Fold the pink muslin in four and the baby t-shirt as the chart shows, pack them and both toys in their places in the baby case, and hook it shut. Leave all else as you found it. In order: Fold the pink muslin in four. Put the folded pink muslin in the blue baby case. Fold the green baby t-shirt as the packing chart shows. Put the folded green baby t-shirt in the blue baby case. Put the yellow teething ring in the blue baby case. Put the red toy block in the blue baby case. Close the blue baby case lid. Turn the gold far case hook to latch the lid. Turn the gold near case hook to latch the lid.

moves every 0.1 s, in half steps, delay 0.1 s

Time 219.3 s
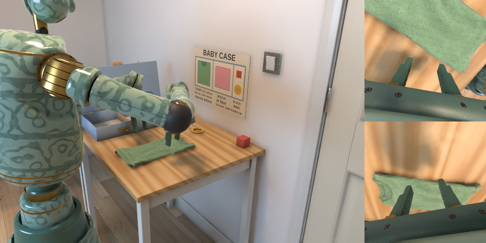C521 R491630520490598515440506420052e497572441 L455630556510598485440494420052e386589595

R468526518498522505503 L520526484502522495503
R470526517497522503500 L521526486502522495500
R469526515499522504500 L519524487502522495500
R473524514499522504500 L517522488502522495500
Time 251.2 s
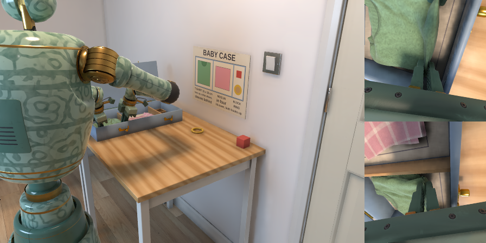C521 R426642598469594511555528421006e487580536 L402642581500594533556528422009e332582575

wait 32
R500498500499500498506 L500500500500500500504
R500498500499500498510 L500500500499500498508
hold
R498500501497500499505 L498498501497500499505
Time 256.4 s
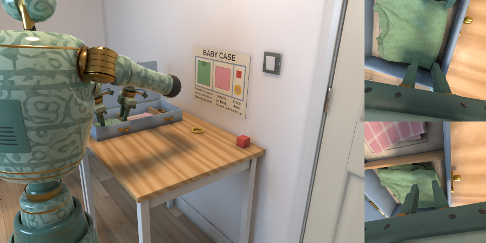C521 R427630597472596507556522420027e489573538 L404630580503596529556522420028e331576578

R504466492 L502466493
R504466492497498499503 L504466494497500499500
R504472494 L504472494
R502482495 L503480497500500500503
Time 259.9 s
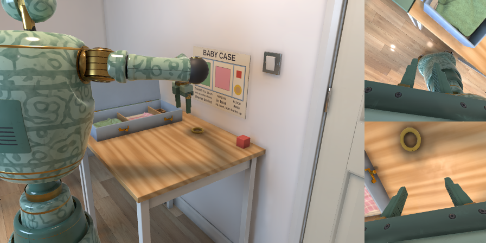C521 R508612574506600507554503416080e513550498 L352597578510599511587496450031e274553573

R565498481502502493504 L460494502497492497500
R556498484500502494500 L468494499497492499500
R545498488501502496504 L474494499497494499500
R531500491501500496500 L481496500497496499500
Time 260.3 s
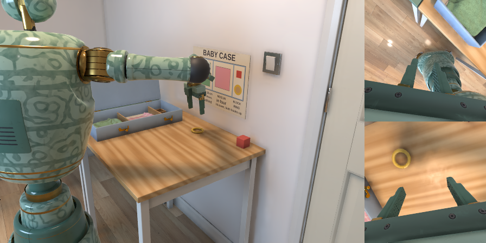C521 R520612570510599507553501415084e514549495 L345596578511599509589494455031e268552569

R519500493 L487498500
R509498497
hold
L500500500
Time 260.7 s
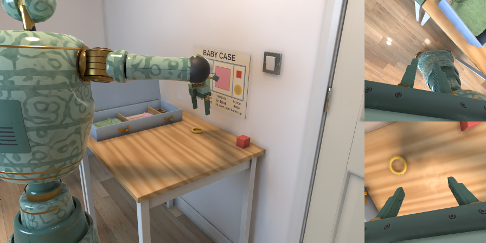C521 R525612569512599507553500415088e514549494 L342596578512599508590493457031e265552567

hold
hold
B503500502
B509500505
B516500508
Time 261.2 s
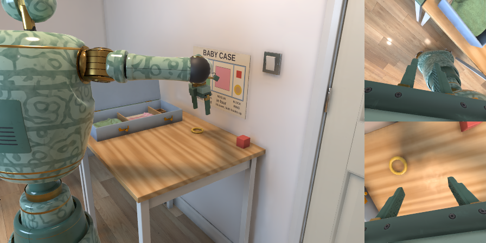C521 R525612570512599508553500415088e514548496 L342596578512599508590493457031e264552567

B520500510
B523500511
B524500512
B524500512
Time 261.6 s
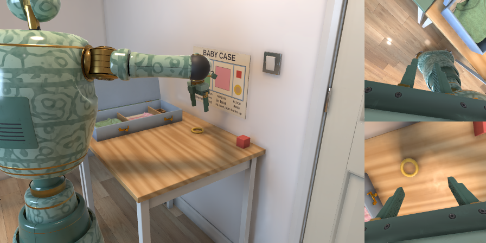C521 R523612583512599508555500417088e515549510 L341596586511599508591493460031e263552573

B521500511
B516500508
B510500505
hold
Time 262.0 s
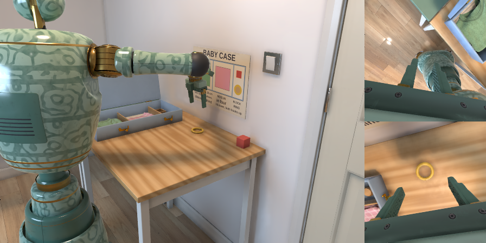C521 R522612595511599508558500418088e515549519 L339596593511599509592493462031e262552577

hold
hold
hold
hold
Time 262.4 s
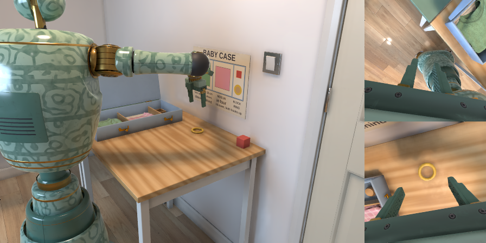C521 R521612596511599508558500418088e515549520 L339596593511599509593493463031e262552577

R500502500 L500502500
R500514500e501518502 L500514500e497496503
R500532500e501540502 L500532500e496502508
R499550498498500501500e503552501 L498546501498500501500e495514510
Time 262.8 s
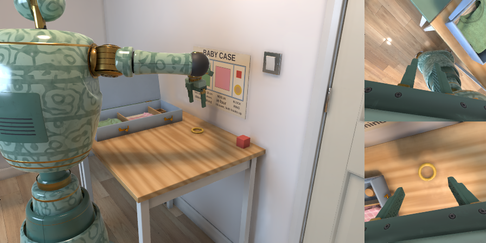C521 R521613596512599508558500418088e515550521 L339597593511599509592493463031e262552577

R500554500e503550501 L501550502e496526512
R500550500e503546501 L500548500e498528511
R499538498e504538499 L499538498e497524510
R501526496e502532495 L499526496e497516510
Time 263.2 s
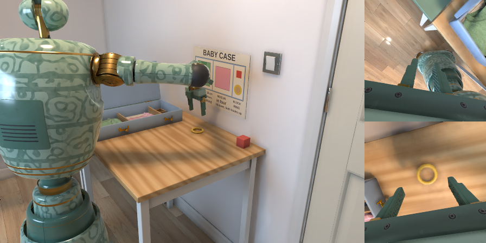C521 R521624596511599507558499418088e515560521 L339608594511599508593493463031e261556580

Re502522495 L499510496502500499500e496506508
R499500498
R500496500502500499500
hold
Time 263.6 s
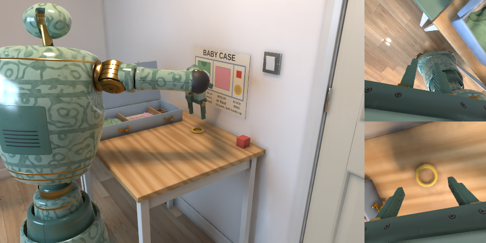C521 R521627596512599508558500418088e516565520 L339611593511599509592493463031e261558581

hold
R500508500
R500516500
R499526498
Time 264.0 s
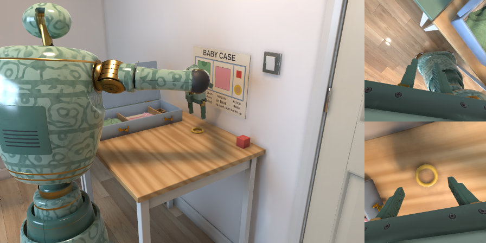C521 R522628596512599508558500419088e516565520 L339611593511599509592493463031e261558581

R499534498
R501540497501502502500
R501542497 L500500500
R501540497
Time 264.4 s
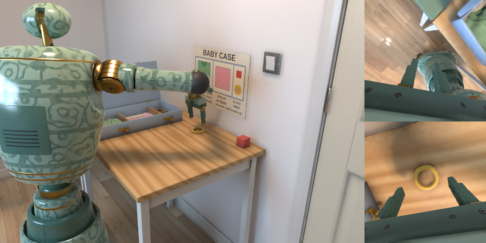C521 R522635596511599508557500418088e516567521 L339611593511599509592493463031e261558581

R500536500500500500497
R500530500
R500524500
R500520500
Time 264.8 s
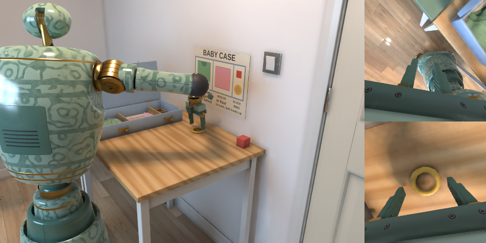C521 R522643596511599508557500418085e515570522 L339611593511599509592493463031e261558581

R499520498
R499518498
R500514500
R500510500
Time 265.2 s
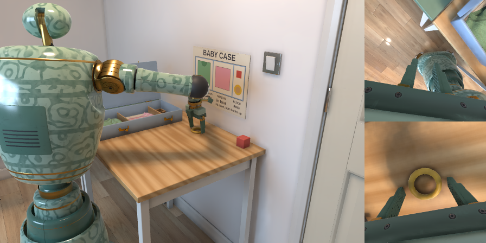C521 R522646596511599508557500418085e515571523 L339611593511599509592493463031e261558581

R499506498
hold
R500500500
hold
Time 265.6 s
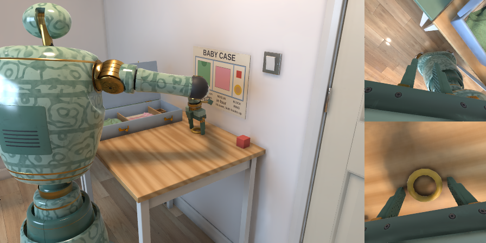C521 R522648596511599508557500418085e515571523 L339611593511599509592493463031e261558581

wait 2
R498502501500500500496
R498502501500500500493
hold
R498504501
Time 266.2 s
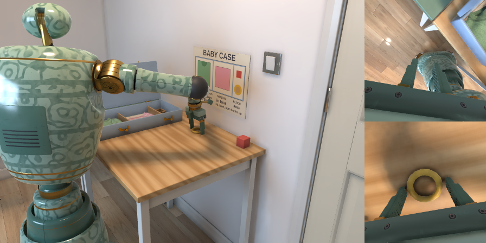C521 R522648596512599508557500418078e515572523 L339611593511599509592493463031e261558581

hold
hold
R496504501501500502496
hold
R496504501501500502496
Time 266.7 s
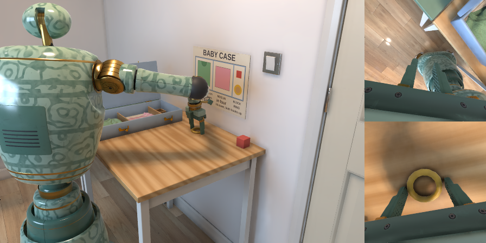C521 R522648596512599507557499418075e515572523 L339611593511599509592493463031e261558581

hold
R496504501503500501496
hold
R498504501501500502496
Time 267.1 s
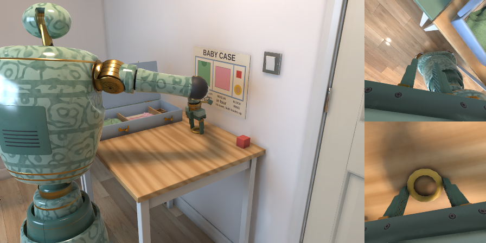C521 R522648596512599508557499418069e515572523 L339611593511599509592493463031e261558581

R498504501501500502500
R498504501503500501496
hold
R498504501501500502505
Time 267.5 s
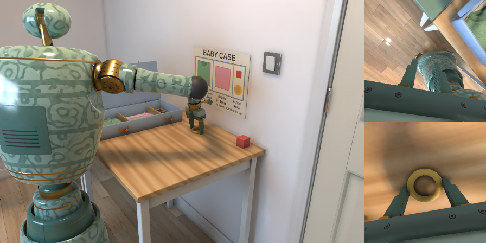C521 R522648596512599508557500418068e515572523 L339611593511599509592493463031e261558581

hold
hold
R498498501
R497490503
R497478503
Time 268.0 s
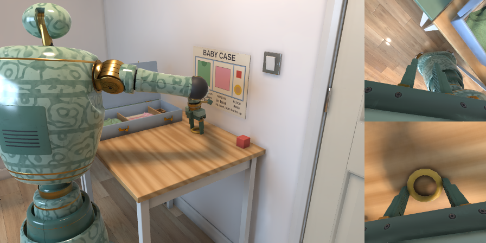C521 R521648596511599508557500418068e515572523 L339611593511599509592493463031e261558581

R495468504
R495462504
R493460505
R494460506
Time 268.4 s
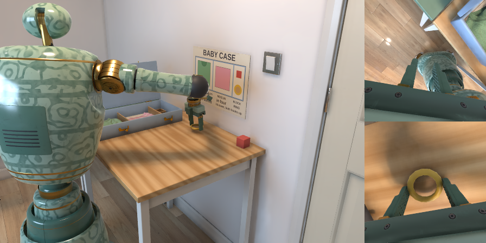C521 R521642597511599508557500418068e515570523 L339611593511599509592493463031e261558581

R493462509
R488466513
R480470520
R472468529
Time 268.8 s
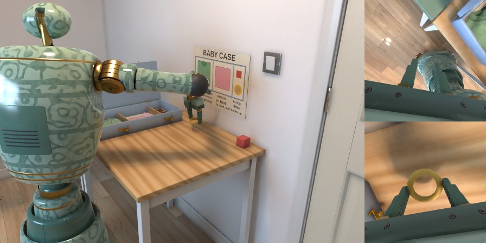C521 R519635599511599508557500418068e515569524 L339611593511599509592493463031e261558581

R467468538
R461470546
R458474549
R456480550
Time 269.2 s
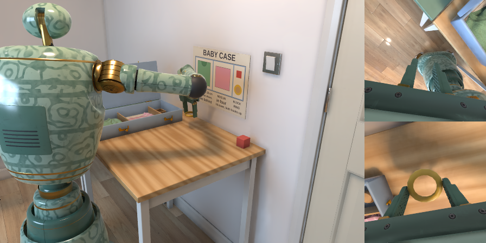C521 R511628608511599508557500418068e513574534 L339611593511599509592493463031e261558581

R458486547
R458492547
R456496550501500497500
R454498555
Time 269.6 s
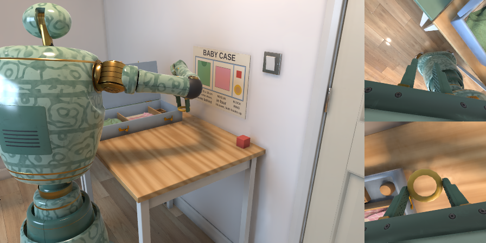C521 R503626617510599507557500418068e510576542 L339611593511599509592493463031e261558581

R452498556e472502559
R453496553e472494557
R458496549e474488552
R464498543e476490545
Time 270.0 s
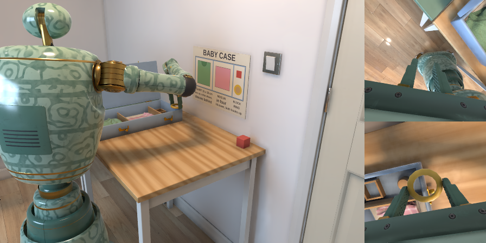C521 R492625629511599507557500418068e502576557 L339611593511599509592493463031e261558581

R471498536e479492535
R476500528e482492528
R482504519e486494520
R485506516
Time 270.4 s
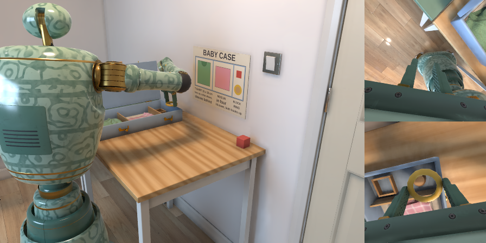C521 R486626637511599508557500418068e498575563 L339611593511599509592493463031e261558581

R486508516
R488512513
R491512510
R494508506
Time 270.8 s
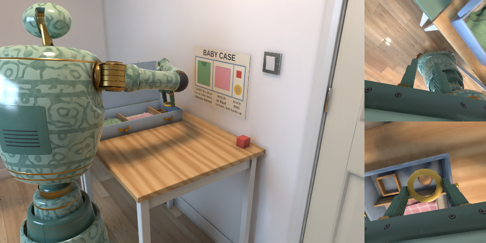C521 R484628640511599508557500418068e496576566 L339611593511599509592493463031e261558581

R497504503
R499502503
hold
hold
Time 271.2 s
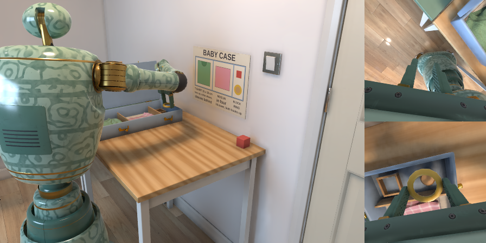C521 R483629641511599508557500418068e495576567 L339611593511599509592493463031e261558581

hold
R499500498
R501502496
R501506496
R501508496
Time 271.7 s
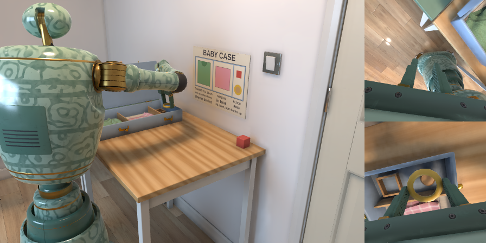C521 R483630640511599508557500418068e495576566 L339611593511599509592493463031e261558581

R501512496
R501512497
R501516497
R501520497
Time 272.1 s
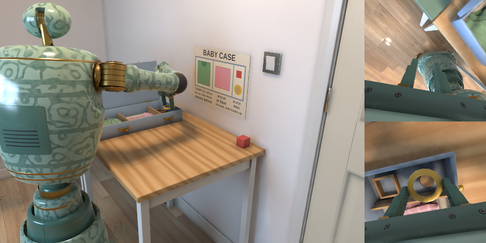C521 R483633640511599508557500418068e495578566 L339611593511599509592493463031e261558581

R499526498
R500526500
R500522500
R499516498
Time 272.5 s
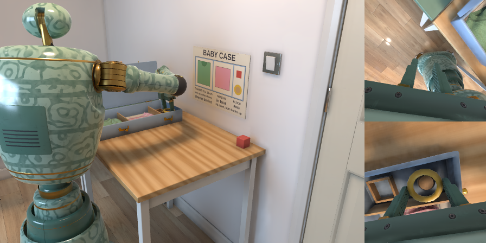C521 R483638640511599508557500418068e495580566 L339611593511599509592493463031e261558581

R497508499
hold
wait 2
R502502499
R502508499
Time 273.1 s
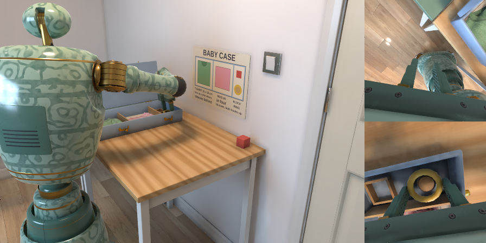C521 R483639640511599508557500418068e494581566 L339611593511599509592493463031e261558581

R501512497
R501514497
R499512498
R500510500
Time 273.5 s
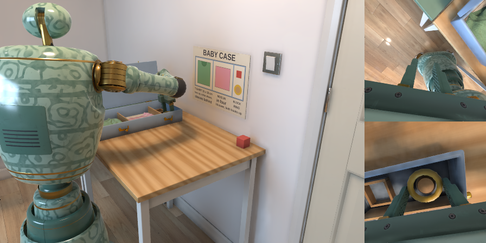C521 R484642639512599508557500418068e494583566 L339611593511599509592493463031e261558581

R500510500
R500512500
R499510498
R499508498
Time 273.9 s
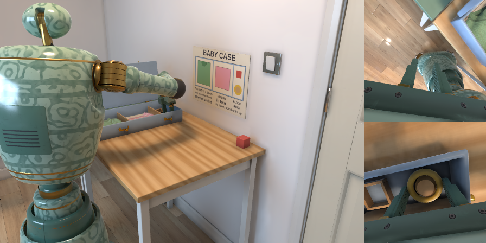C521 R484645640512599508557500418068e493584566 L339611593511599509592493463031e261558581

R500506500
R500504500
hold
hold
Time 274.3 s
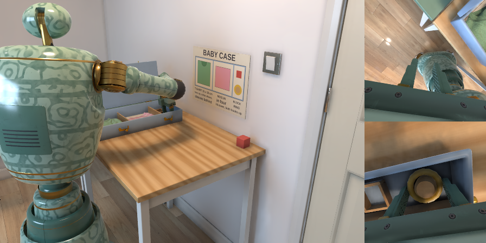C521 R484646640512599508557500418068e493584566 L339611593511599509592493463031e261558581

hold
R500500500
R500502500
R499504498
R499504498
hold
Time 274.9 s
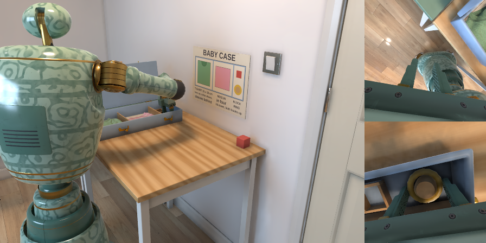C521 R483647639512599508557500418068e493585565 L339611593511599509592493463031e261558581

R500500500
hold
hold
R500498500501498502510
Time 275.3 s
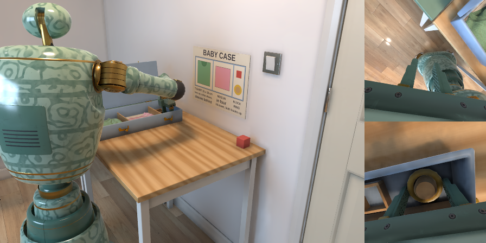C521 R484647640512599508557500418068e493585566 L339611593511599509592493463031e261558581

R500498500501500502506
R500498500500500500500
hold
hold
